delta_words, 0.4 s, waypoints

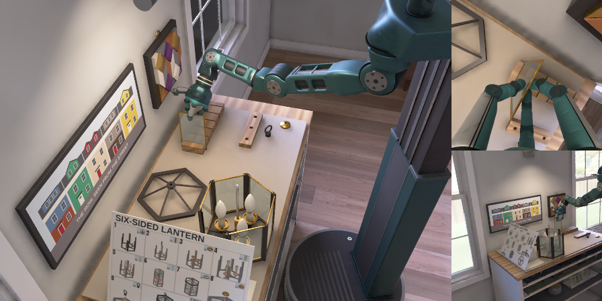R -162 1109 1279, -33 94 10, 29 0 96, 6, tips 0 -11 154, 10 6 154, -10 6 153. Base. Camera 2116, -2 71 70, 100 3 0

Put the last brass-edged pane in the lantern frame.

R up 3 open 5t500523487i475485481m523486482 B500500500
